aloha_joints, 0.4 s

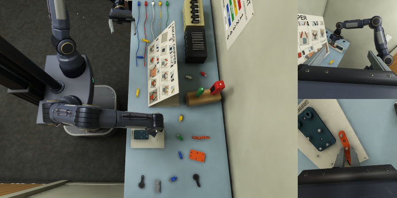R joints 0 47 -10 74 -15 58 30, 572 -275 820, -1 0 -100, 48 88 -1, 13. L joints 36 15 10 104 59 90 77, 420 200 1085, 16 -98 -7, -91 -18 37, 110. Torso joints 441. Base. Camera 542 -432 1917, 0 30 -96, 100 -3 -1
[0.630, 0.264, 0.180, 1.807, 1.037, 1.579, 1.337, 1.00, -0.003, 0.817, -0.174, 1.294, -0.264, 1.019, 0.519, 0.12, 0.441, 0.000, 0.000, 0.000]

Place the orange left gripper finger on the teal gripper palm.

[0.630, 0.264, 0.180, 1.807, 1.037, 1.579, 1.337, 1.00, -0.003, 0.817, -0.174, 1.293, -0.264, 1.021, 0.519, 0.37, 0.441, 0.000, 0.000, 0.000]
